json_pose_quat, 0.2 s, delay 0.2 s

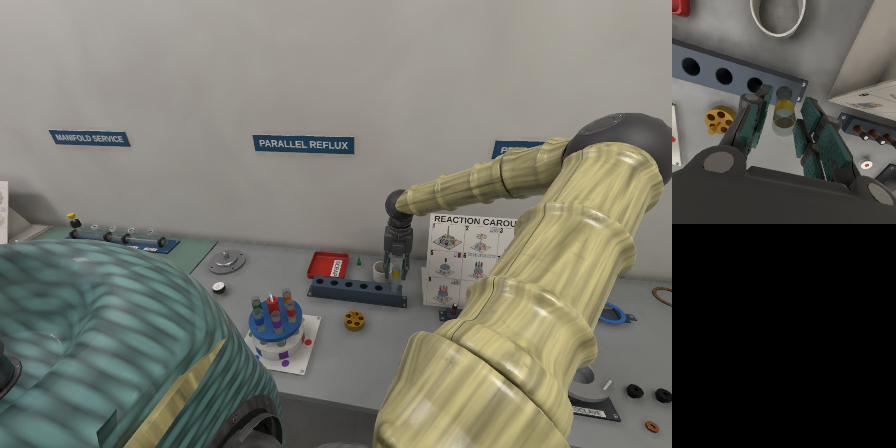R 783 -154 138, 0 0 -100, 13 -99 0, 37. Base. Camera 24 -238 789, 79 29 -54, 32 -95 -4
{"arm": {"position": [0.783, -0.154, 0.138], "rotation": [0.001, 0.998, 0.063, -0.002], "gripper": 0.037}, "base": [0.000, 0.000, 0.000]}

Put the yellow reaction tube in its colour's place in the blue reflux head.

{"arm": {"gripper": 0.009}}
